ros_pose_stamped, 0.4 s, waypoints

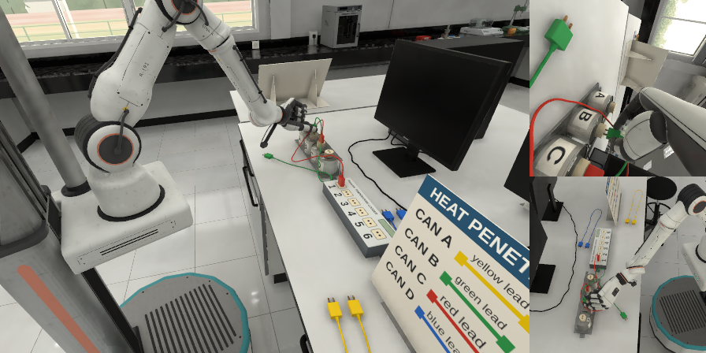R 780 111 119, 84 -34 -43, 36 93 -3, 6, tips 19 48 176, 22 87 179, 9 64 89, -15 61 80, -31 59 72. Camera 75 -687 590, 42 71 -56, 85 -53 -4
pose: {position: {x: 0.7802, y: 0.1109, z: 0.1186}, orientation: {x: 0.150, y: 0.833, z: -0.109, w: 0.521}}
gripper: {position: 0.0063}
thumb: {thumb_x: 0.0192, thumb_y: 0.0479, thumb_z: 0.1764}
index: {index_x: 0.0220, index_y: 0.0873, index_z: 0.1789}
middle: {middle_x: 0.0091, middle_y: 0.0637, middle_z: 0.0891}
ring: {ring_x: -0.0148, ring_y: 0.0610, ring_z: 0.0797}
little: {little_x: -0.0314, little_y: 0.0592, little_z: 0.0722}

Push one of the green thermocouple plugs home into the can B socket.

pose: {position: {x: 0.7796, y: 0.1081, z: 0.1120}, orientation: {x: 0.150, y: 0.835, z: -0.110, w: 0.519}}
gripper: {position: 0.0000}
thumb: {thumb_x: 0.0237, thumb_y: 0.0742, thumb_z: 0.1676}
index: {index_x: 0.0268, index_y: 0.0582, index_z: 0.1683}
middle: {middle_x: 0.0090, middle_y: 0.0638, middle_z: 0.0892}
ring: {ring_x: -0.0146, ring_y: 0.0611, ring_z: 0.0795}
little: {little_x: -0.0308, little_y: 0.0592, little_z: 0.0720}
